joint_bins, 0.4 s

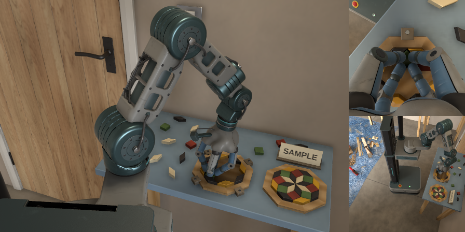R joints -4 58 26 121 -2 45 -36, 397 -206 835, -10 19 -98, 95 -27 -15, 13, tips 0 -16 157, 17 0 157, 0 16 157, -16 0 157. Torso joints 583. Base. Camera -432 -164 1626, 81 7 -58, 8 -100 -1

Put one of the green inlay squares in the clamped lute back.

126 130 128 128 128 128 128 22 128 128 128 128 128 128 128 128 128 128 128 128 128 128 128 128
